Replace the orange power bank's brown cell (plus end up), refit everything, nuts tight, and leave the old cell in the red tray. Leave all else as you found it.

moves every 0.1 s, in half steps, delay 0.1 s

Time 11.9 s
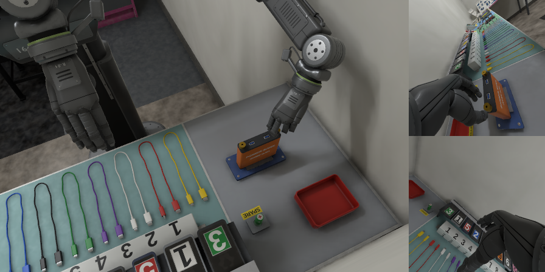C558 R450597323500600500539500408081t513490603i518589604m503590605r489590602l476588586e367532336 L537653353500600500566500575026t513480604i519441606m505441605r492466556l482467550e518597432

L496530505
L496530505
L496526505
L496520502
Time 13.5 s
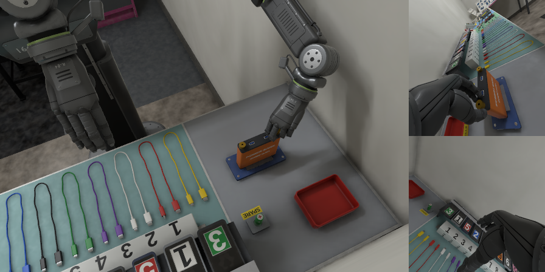C558 R450597323500600500539500408081t513490603i518589604m503590605r489590602l476588586e367532336 L537660353500600500566500575020t513476604i520443606m505444606r492466556l482467550e518599431

Lt500496500i500502500m500506500e502492495
L496496502t500496500i500499500m500505500
Lt500498500m500506500
Lt500496499i500504499m500503499
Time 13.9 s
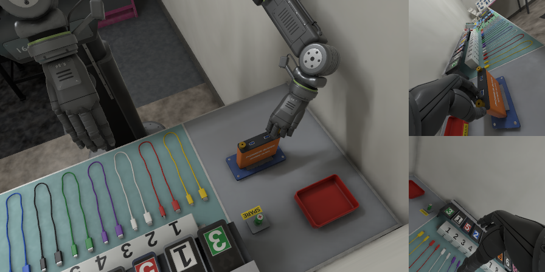C558 R450597323500600500539500408081t513490603i518589604m503590605r489590602l476588586e367532336 L537659354501600500566499575013t513473605i520446606m505449606r492466556l482467550e518598432

Lt501490497i499508498m500505497r500500498l501500499
Lt502484494i499510497m499507495l501500498
L496498502500476500500r500500497
L496496502500432500500t501488496i499505499m499507497l501500498
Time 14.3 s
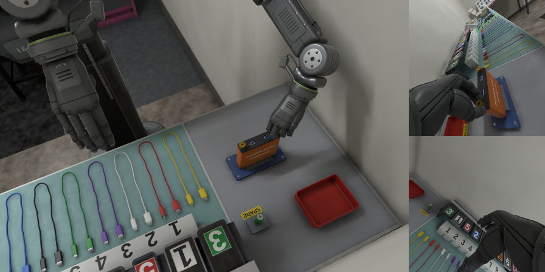C558 R450597323500600500539500408081t513490603i518589604m503590605r489590602l476588586e367532336 L537659354500600500566499575009t513472604i520450604m505451605r492466554l482467549e518598431

L496496502499396498500m500506498r500500498l501500498
L496496502499378498500r500500498
L496498502497376499500t501486495i499507498m500507497r500500498l500500498
L496498500496378500500t501485495i499508497m500509496r500500498l500500498
